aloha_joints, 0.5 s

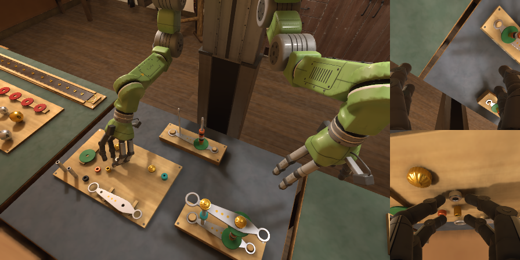R joints -8 -11 11 98 151 75 83, 535 -166 896, 57 -5 -82, 9 100 0, 28, tips 18 -21 147, 18 23 147, -18 22 147, -18 -22 147. L joints 30 -21 84 55 108 162 -156, 421 395 1081, 0 0 -100, 59 -81 0, 126, tips 18 74 147, 18 -74 147, -18 -74 147, -18 74 147. Torso joints 840. Base. Camera 768 258 1540, -57 -28 -77, -45 89 1
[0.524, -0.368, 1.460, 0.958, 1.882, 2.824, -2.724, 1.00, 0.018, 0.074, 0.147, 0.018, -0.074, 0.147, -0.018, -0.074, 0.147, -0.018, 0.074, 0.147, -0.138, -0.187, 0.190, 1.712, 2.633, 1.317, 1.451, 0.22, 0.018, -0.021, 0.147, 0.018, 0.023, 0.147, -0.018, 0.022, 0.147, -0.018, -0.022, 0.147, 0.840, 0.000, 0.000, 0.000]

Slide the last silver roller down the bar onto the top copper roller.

[0.523, -0.366, 1.460, 0.957, 1.881, 2.824, -2.723, 1.00, 0.018, 0.074, 0.147, 0.018, -0.074, 0.147, -0.018, -0.074, 0.147, -0.018, 0.074, 0.147, -0.138, -0.186, 0.189, 1.710, 2.632, 1.316, 1.451, 0.01, 0.018, -0.012, 0.147, 0.018, 0.012, 0.147, -0.018, 0.012, 0.147, -0.018, -0.012, 0.147, 0.840, 0.000, 0.000, 0.000]
